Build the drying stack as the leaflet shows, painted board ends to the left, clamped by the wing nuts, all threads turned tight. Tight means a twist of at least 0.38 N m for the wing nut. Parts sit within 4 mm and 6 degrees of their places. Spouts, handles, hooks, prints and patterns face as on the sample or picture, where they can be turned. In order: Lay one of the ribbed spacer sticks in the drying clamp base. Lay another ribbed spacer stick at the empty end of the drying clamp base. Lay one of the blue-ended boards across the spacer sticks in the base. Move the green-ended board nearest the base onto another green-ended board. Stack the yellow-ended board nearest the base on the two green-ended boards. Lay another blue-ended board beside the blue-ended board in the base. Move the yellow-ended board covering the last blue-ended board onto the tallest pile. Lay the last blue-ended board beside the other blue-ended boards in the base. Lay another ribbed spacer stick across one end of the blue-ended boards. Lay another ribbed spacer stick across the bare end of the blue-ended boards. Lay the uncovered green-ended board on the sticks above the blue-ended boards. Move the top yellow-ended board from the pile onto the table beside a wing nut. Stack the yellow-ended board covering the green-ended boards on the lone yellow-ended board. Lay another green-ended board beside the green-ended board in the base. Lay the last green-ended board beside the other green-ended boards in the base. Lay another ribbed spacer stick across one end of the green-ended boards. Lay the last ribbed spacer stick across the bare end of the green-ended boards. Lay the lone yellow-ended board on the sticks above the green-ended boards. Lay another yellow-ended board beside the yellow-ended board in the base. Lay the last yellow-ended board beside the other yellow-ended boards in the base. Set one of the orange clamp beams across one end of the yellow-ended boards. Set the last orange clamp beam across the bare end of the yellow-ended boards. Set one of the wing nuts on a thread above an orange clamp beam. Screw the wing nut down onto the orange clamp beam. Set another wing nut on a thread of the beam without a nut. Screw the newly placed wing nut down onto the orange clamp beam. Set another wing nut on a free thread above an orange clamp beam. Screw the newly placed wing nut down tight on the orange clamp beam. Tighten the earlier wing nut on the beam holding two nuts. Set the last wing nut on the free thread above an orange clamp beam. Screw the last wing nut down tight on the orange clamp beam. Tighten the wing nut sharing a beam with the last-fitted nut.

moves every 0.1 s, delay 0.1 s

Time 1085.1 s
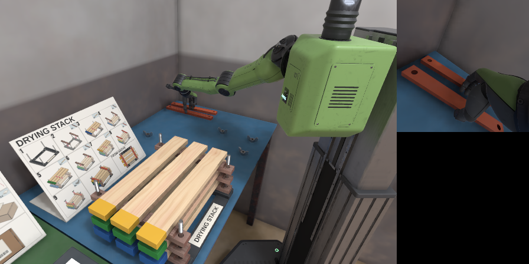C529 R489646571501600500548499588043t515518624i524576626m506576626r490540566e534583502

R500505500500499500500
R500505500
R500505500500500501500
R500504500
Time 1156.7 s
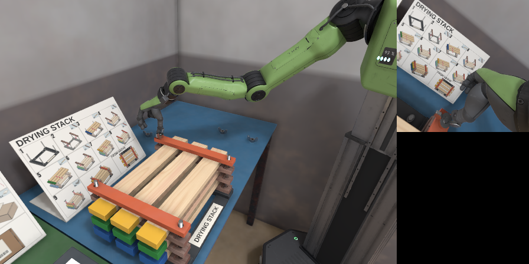C529 R458609446499600502409498542053t520514624i524581625m506581625r490540566e553571458

R511503468499491499500t496496500
R494502467498490499500
R480501473498492500500t501496501
R472500488499495500500t503497501
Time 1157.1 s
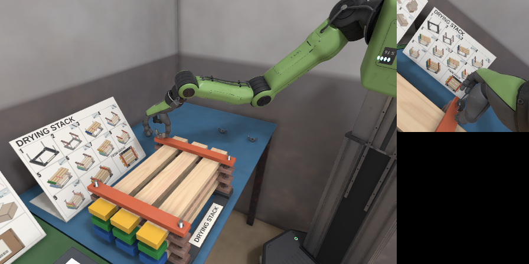C529 R464610436500600500406500533053t511514624i524581625m506581625r490540566e556574455

R471500503t504500501
R478499518500503500500t504503500
R489499526501506501500t503505500
R501499526501506501500
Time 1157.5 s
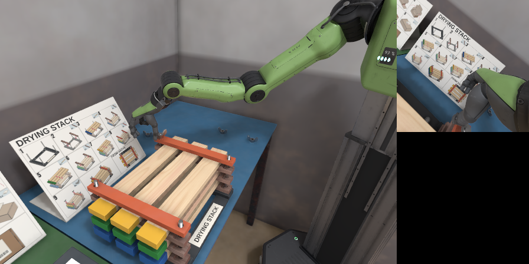C529 R454610434500600499404501530058t514508625i524581625m506581625r490540566e548567449

R509499520501506500500t499505499
R507492509
R503484497t496502499
R508477490t496500500
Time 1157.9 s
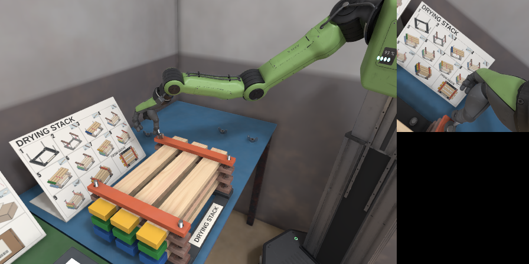C529 R455609444500600501408500538052t518514624i524581625m506581625r490540566e549568454

R516476488t499498500
R514484492500500500500
hold
hold
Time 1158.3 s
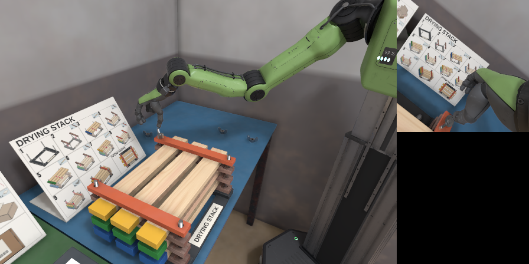C529 R459600440499600501408499538053t515513624i524581625m506581625r490540566e551569455

hold
hold
hold
R499496503501500501500t500506500i500495500m500495500
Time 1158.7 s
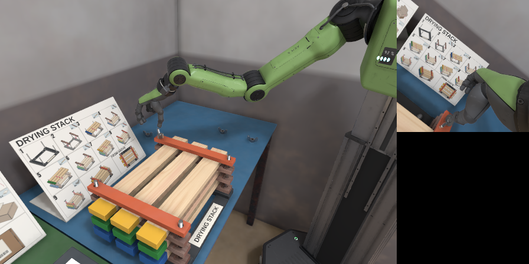C529 R459600440500600501408499538054t515513624i524581625m506581625r490540566e551569455

R497494508502499503500
R495496519503498508500i500495500m500495500
R493501531505497512500t500504500i500495500m500495500
R491503540506496514500i500495500m500496500
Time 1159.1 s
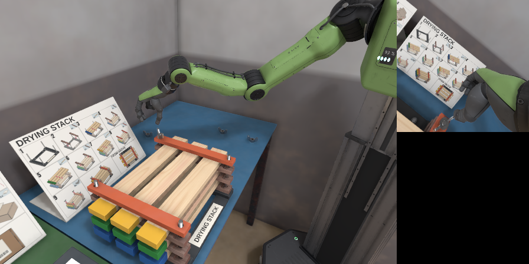C529 R458598444494600504407493537044t515518624i524577626m506576625r490540566e552569458

R491504544507495515500t500503500
R493504544507493515500t500506499i499496499m500497499
R496504543508491515500t500501500i499500500m500499500
R498502541508489514500t500504500i500497500m500497500
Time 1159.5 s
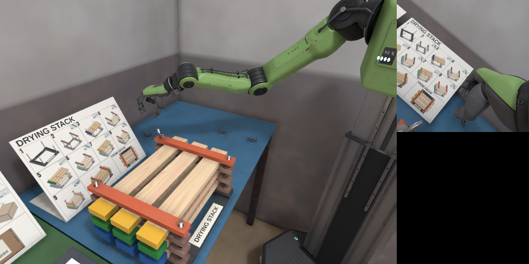C529 R454600462473595513409470528035t515522624i524571625m506572625r490540566e559570474

R500501539507488512500t500498501i500501501m500501501
R502500536506486511500i500501500
R504499533506485509500i500502500
R507497530506484507500
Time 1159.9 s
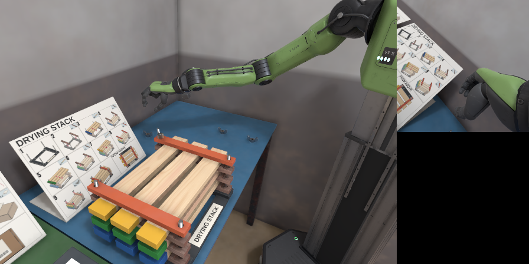C529 R453600479453587516413451507034t515522624i523571626m506571625r490540566e568564492

R508497528505484505500
R510497526505483503500
R512496524504482501500
R515495522504482499500
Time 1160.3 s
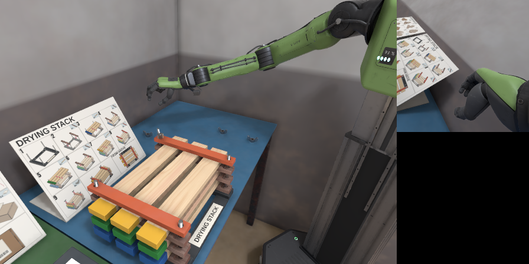C529 R456599491443582510418445482035t515522625i524572625m506572626r490540566e573553505

R516494521504482497500
R517492521503482495500
R518489520503483494500
R518487519503483492500
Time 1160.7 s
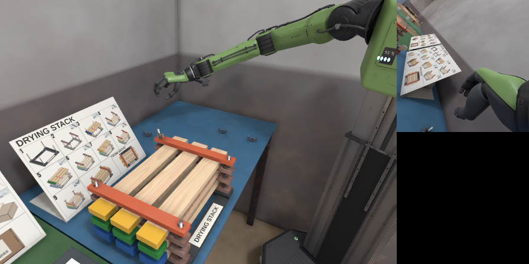C529 R463596501445583500425450458035t515522625i524572625m506572626r490540566e573539513

R518486518503484491500
R518483517503484490500
R518480516503485489500
R518477514504486488500
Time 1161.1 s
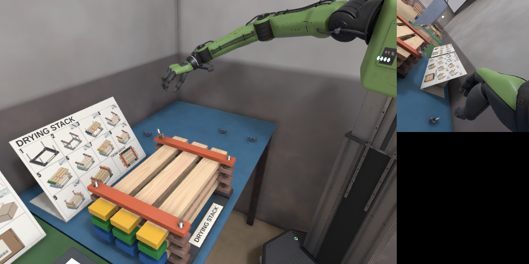C529 R471590508457590491432461438035t515522625i524572625m506572626r490540566e570525515

R517474512504486487500
R516471510504487487500
R515469509505488486500
R514467506506488486500
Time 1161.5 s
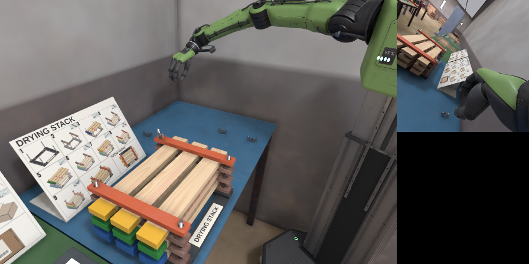C529 R480580514476597489441477423035t515522625i524572625m506572626r490540566e563513511

R513466503506489486500
R511470501505491488500
R508477499504494491500
R505488499502497495500
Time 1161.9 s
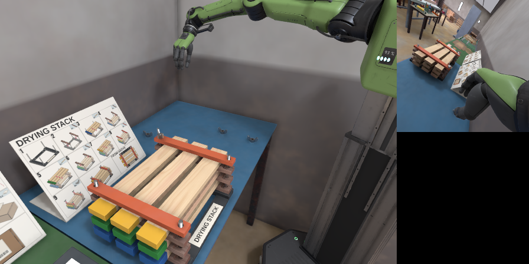C529 R486566516497600495451494413035t515522625i524572625m506572626r490540566e555505504

R502496500
hold
hold
hold
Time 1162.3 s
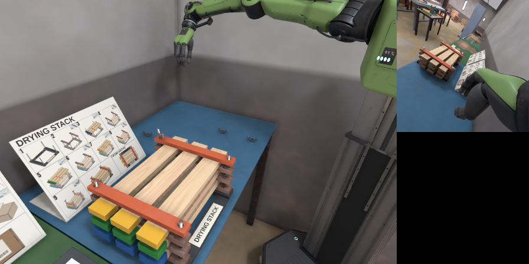C529 R487563516502600497453498412035t515522625i524572625m506572626r490540566e553504503

B507500499
B518500496
B531500492
B543500490
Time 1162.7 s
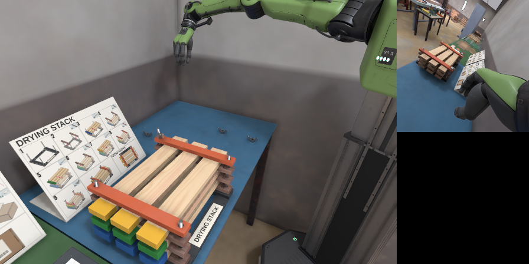C529 R486563516501600496453497412035t515522625i524572625m506572626r490540566e551504501

B553499488
B559499486
B563499486
B564499487
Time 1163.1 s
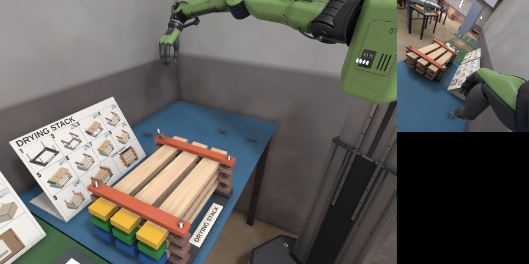C529 R469563511501600496450498414035t515522625i524572625m506572626r490540566e535504495

B562499486
B557499488
B550500490
B541500491
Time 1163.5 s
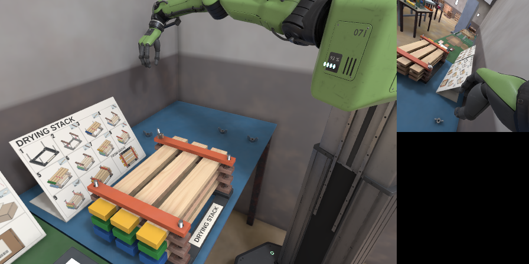C529 R450563505501600496446498416035t515522625i524572625m506572626r490540566e515504487

B529500492
B516500495
hold
hold
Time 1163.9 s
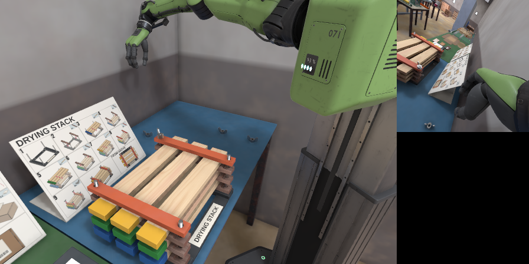C529 R439564502502600497444498417035t515522625i524572625m506572626r490540566e505504483

hold
hold
hold
hold
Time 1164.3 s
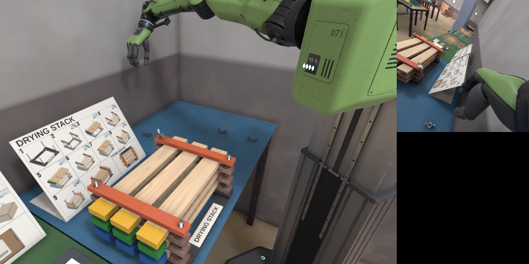C529 R441563503501600496444498417035t515522625i524572625m506572626r490540566e505504483

hold
hold
R501500500
R500503499e500503500
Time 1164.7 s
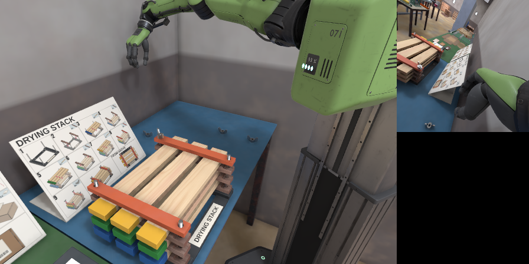C529 R440563503501600496444498417035t515522625i524572625m506572626r490540566e505504483

R500508499e500508500
R500512500e500513500
R500516500e500517500
R500519500e500520500
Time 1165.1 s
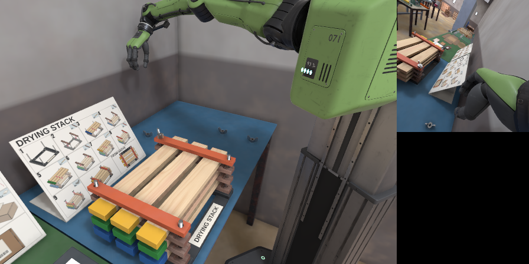C529 R440567503501600496444498417035t515522625i524572625m506572626r490540566e505507483

R500522500e500522500
R500526500e501523501
R500526500e501523501
R500524500e500522500
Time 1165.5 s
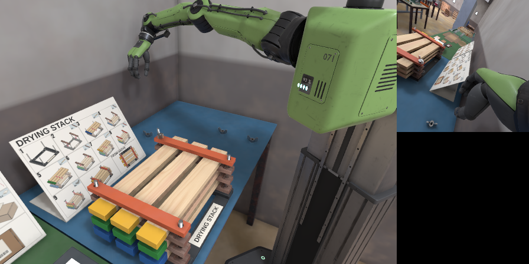C529 R440576503501600496444498417035t515522625i524572625m506572626r490540566e505516483

R500522500e500522500
R500521500e500522500
R500522500e500522500
R500523500e500522500
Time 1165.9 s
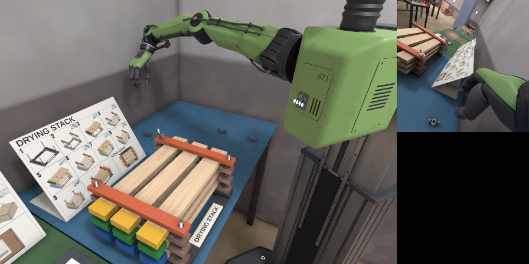C529 R440587503501600497444498417035t515522625i524572625m506572626r490540566e505526483

R500523500e500522500
R500522500e500522500
R500521500e500521500
R500521500e500521500
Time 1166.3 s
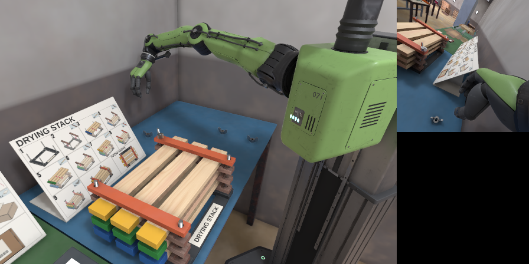C529 R440597503501600497444498417035t515522625i524572625m506572626r490540566e505536483

R500522500e500521500
R500521500e500521500
R500521500e500521500
R499521499e500521500
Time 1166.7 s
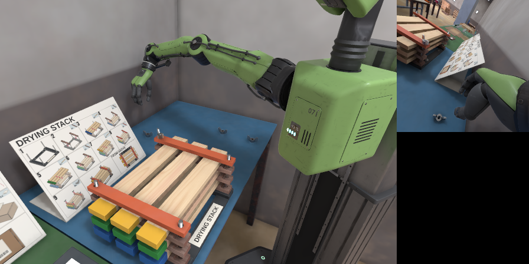C529 R440606503501600497444498417035t515522625i524572625m506572626r490540566e505546483

R499521499e500521500
R500521500e500521500
R500520500e500521500
R500521500e500522500
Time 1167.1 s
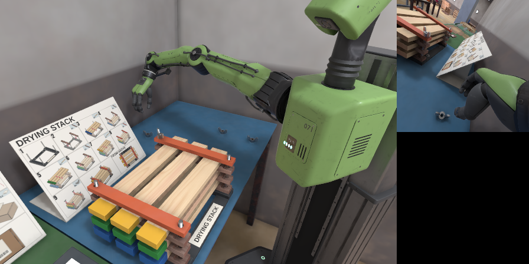C529 R440615503501600497444498417035t515522625i524572625m506572626r490540566e505555483

R500523500e500522500
R500522500e500522500
R500522500e500522500
R500522500e500522500
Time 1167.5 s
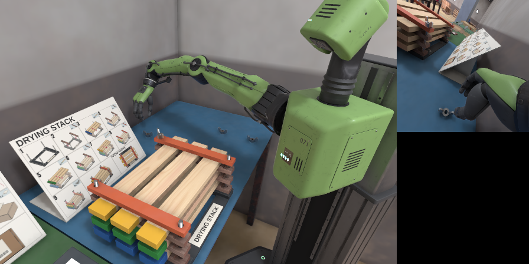C529 R440624503501600497444498417035t515522625i524572625m506572626r490540566e505565483

R500521500e500522500
R500518500e499521499
R500513500e499517499
R500509500e499511499
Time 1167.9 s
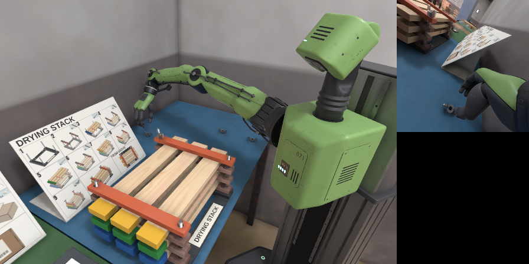C529 R440633503501600496444498417035t515522625i524572625m506572626r490540566e505574483

R500504499e500505500
hold
hold
hold
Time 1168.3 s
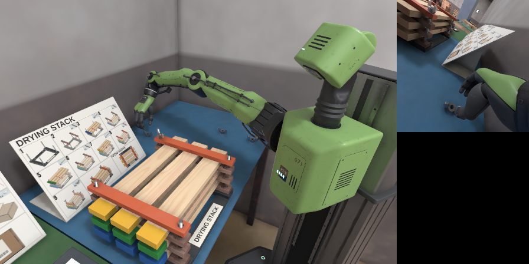C529 R440636503501600496444498417035t515522625i524572625m506572626r490540566e505577483

R503511500501499500500
R505520499501498500500
R504522499502499500500
R502520500
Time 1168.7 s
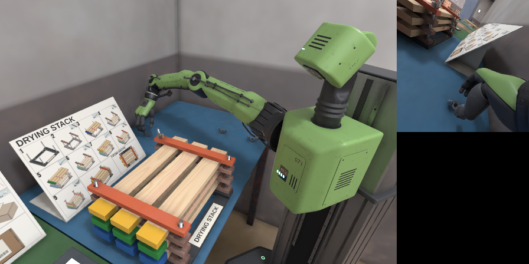C529 R441642503501600497446498416035t515522625i524572625m506572626r490540566e505578483

R501517500502501501500
R500515500
R500509499501501501500
hold
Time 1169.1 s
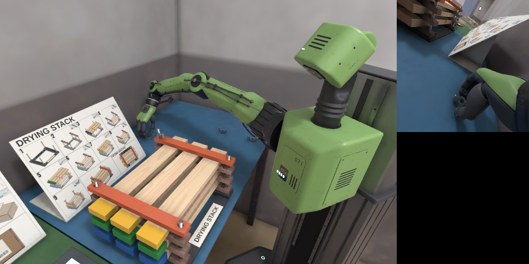C529 R442649503501600500445500416035t515522625i524572625m506572626r490540566e506580484

R500501500
hold
hold
Rt499501500
Rm501500500
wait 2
Rt499506500i500495500m500495500
hold
Ri500495500m499495500
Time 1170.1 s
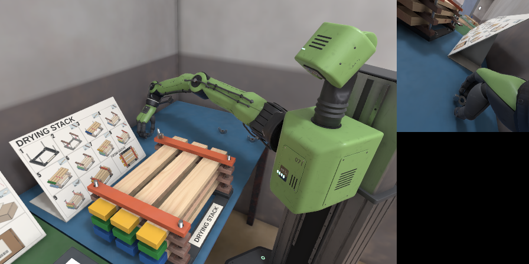C529 R442649503500600500445500417034t515522625i524571626m507571625r490540566e507580484

Rt500507500i500494500m500495500
Ri500495500m500495500
R500501499t500507500i500494500m500495500
Rt500508499i500494500m500494500
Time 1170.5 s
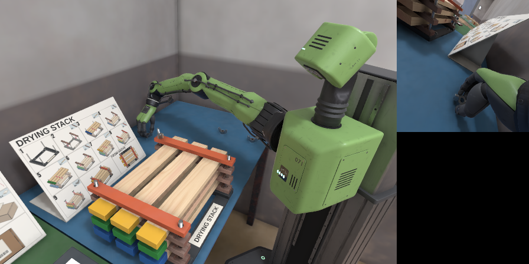C529 R442649503500600500445500417021t515527625i524563626m507564626r490540566e506580484

Rt500508499i500494500m500494500
Rt500505499i500498500m500498500
Rt501509498i499498499m500497498
Rt501514496i499496498m499496497r500500497
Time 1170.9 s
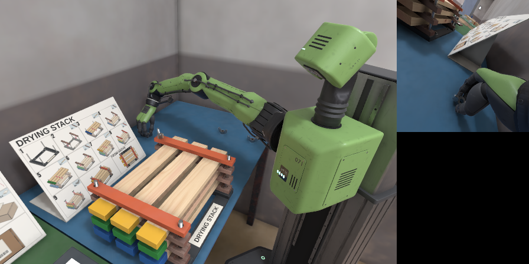C529 R441648503500600500445500417016t515529626i524559626m507560626r490540566e506580484

Rt501515496m499495497
Ri499495498r500500497
Rt501513496r500500497
hold
